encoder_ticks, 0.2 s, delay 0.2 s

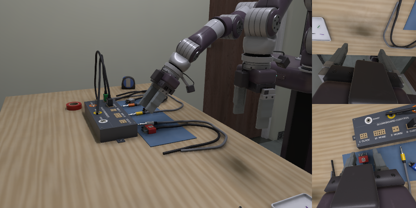R joints -34 60 36 16 -29 35 45, 666 140 89, 63 8 -77, 14 -99 1, 52. L joints 28 31 16 85 0 46 -28, 458 398 131, 1 0 -100, 0 -100 0, 94. Torso joints 679. Camera 839 951 366, -23 -92 -31, -97 24 1
1665,2726,2455,2234,1716,2447,2556,52,2364,2405,2235,3019,2051,2575,1730,94,679

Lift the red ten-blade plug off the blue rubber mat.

1656,2785,2391,2238,1711,2447,2566,52,2364,2406,2234,3018,2052,2577,1730,94,679
